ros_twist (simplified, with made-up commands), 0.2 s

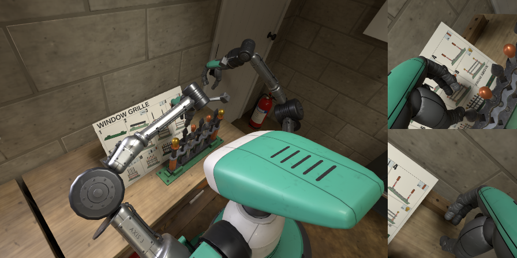R 523 -319 326, 0 2 -100, 100 1 0, 25, tips 15 27 125, 23 67 125, 6 67 125, -10 40 66, -22 39 60. L 456 -113 283, 0 -1 -100, -86 52 -1, 25, tips 15 -27 124, 24 -67 125, 7 -67 126, -10 -40 66, -22 -39 59. Base. Camera 98 321 815, 41 -57 -71, -71 -69 15

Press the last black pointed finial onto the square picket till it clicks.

right_twist: {linear: {x: 0.000, y: 0.000, z: 0.000}, angular: {x: 0.00, y: 0.00, z: 0.00}}
right_gripper: {position: 0.025}
right_thumb: {thumb_x: 0.000, thumb_y: 0.000, thumb_z: 0.000}
right_index: {index_x: 0.000, index_y: 0.000, index_z: 0.000}
right_middle: {middle_x: 0.000, middle_y: 0.000, middle_z: 0.000}
right_ring: {ring_x: 0.000, ring_y: 0.000, ring_z: 0.000}
right_little: {little_x: 0.000, little_y: 0.000, little_z: 0.000}
left_twist: {linear: {x: 0.000, y: -0.006, z: -0.019}, angular: {x: 0.01, y: 0.04, z: 0.00}}
left_gripper: {position: 0.025}
left_thumb: {thumb_x: 0.000, thumb_y: 0.000, thumb_z: 0.000}
left_index: {index_x: 0.000, index_y: 0.000, index_z: 0.000}
left_middle: {middle_x: 0.000, middle_y: 0.000, middle_z: 0.000}
left_ring: {ring_x: 0.000, ring_y: 0.000, ring_z: 0.000}
left_little: {little_x: 0.000, little_y: 0.000, little_z: 0.000}
cmd_vel: {linear: {x: 0.000, y: 0.000}, angular: {z: 0.00}}
